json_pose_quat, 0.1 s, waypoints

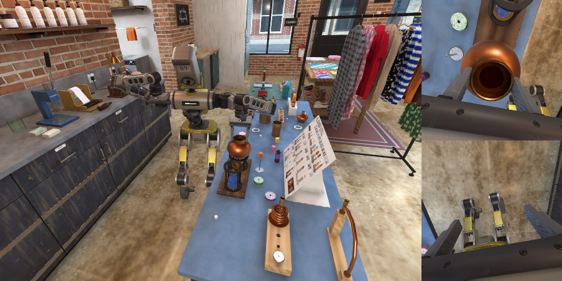R 315 -134 281, 0 0 -100, 0 -100 0, 110. L 417 328 194, 19 -3 -98, -12 -99 1, 67. Base. Camera 1363 323 751, -85 -14 -51, -13 99 -4
{"right": {"position": [0.315, -0.134, 0.281], "rotation": [0.001, -1.000, 0.001, 0.000], "gripper": 0.110}, "left": {"position": [0.417, 0.328, 0.194], "rotation": [0.008, 0.994, -0.058, 0.097], "gripper": 0.067}, "base": [0.000, 0.000, 0.000]}

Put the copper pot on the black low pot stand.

{"left": {"position": [0.417, 0.327, 0.190], "rotation": [0.003, 0.994, -0.054, 0.093], "gripper": 0.057}}
